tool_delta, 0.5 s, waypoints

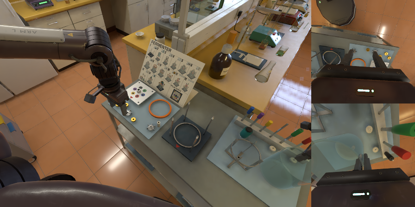R 614 625 205, 1 100 1, 83 -1 55, 4. L -156 478 360, 0 100 0, -79 0 61, 61. Base. Camera 750, 0 78 63, 100 0 0

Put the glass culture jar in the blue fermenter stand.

R514493376502500500496 L501500499500500500500 B500500500
